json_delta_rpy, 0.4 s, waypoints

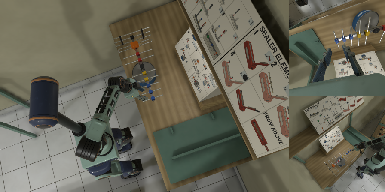R 370 162 301, 37 -2 -93, 4 100 -1, 45. Base. Camera 370 -372 1782, 0 33 -94, 94 -32 -11

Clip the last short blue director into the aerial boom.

{"done": true}
